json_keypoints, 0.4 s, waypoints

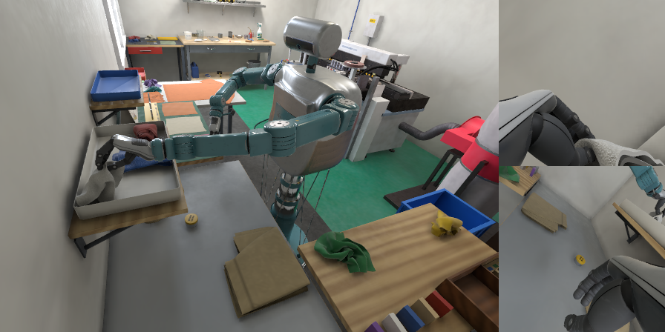R 379 -222 193, 5 9 -99, 50 86 11, 24, tips 15 27 124, 21 66 125, 4 67 125. L 812 209 451, 81 -2 -59, -59 1 -81, 1, tips 10 -30 123, 21 -45 124, 3 -47 126. Base. Camera 667 834 860, -35 -73 -59, -92 38 7
{"right": {"points": [372.1, -232.7, 312.4, 367.5, -240.6, 190.7, 389.5, -202.7, 195.4], "thumb": [14.9, 27.3, 124.1], "index": [21.2, 66.2, 125.1], "middle": [4.2, 66.5, 124.7]}, "left": {"points": [715.2, 211.5, 521.1, 806.3, 209.0, 442.3, 818.4, 208.7, 459.1], "thumb": [9.9, -30.3, 123.1], "index": [21.3, -45.1, 123.8], "middle": [3.5, -46.9, 125.5]}, "base": [0.0, 0.0, 0.000]}

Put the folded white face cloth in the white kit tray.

{"right": {"points": [372.2, -232.6, 312.3, 367.5, -240.5, 190.6, 389.5, -202.7, 195.3], "thumb": [15.3, 26.6, 124.1], "index": [21.2, 66.1, 125.1], "middle": [4.2, 66.5, 124.8]}, "left": {"points": [686.5, 209.9, 501.7, 756.8, 209.6, 403.9, 772.0, 209.6, 416.9], "thumb": [18.3, -59.8, 111.7], "index": [18.0, -26.9, 113.8], "middle": [4.9, -36.1, 119.4]}, "base": [0.2, -0.1, 0.000]}
